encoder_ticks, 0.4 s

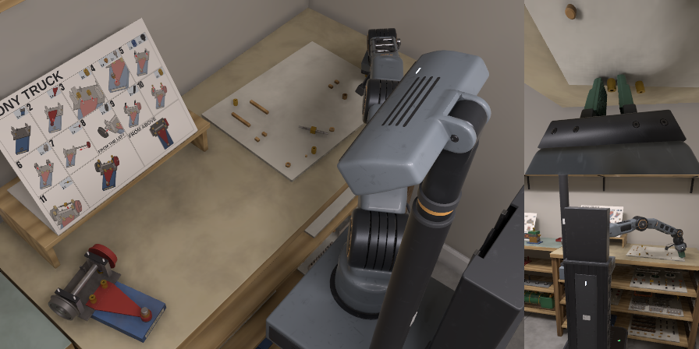R joints 59 70 41 -8 50 -158, 400 -607 30, 8 -34 -94, 97 23 0, 20. Torso joints 505. Base. Camera -185 659 1186, 41 -51 -76, -78 -63 0
2721,2842,2517,1959,2616,247,20,505,0,0,2048

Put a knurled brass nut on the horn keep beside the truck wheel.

2721,2842,2516,1959,2617,246,12,505,0,0,2048
